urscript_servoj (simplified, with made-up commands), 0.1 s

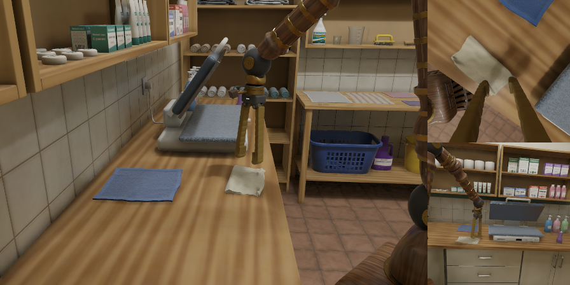R joints -13 8 125 5 46 -79, 582 154 962, 0 6 -100, 100 -1 0, 60. Camera -241 1030 1415, 72 -62 -32, -65 -76 0
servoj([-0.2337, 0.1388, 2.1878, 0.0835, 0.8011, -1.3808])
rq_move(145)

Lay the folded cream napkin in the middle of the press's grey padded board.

servoj([-0.2418, 0.1334, 2.1932, 0.0817, 0.7881, -1.1451])
rq_move(170)
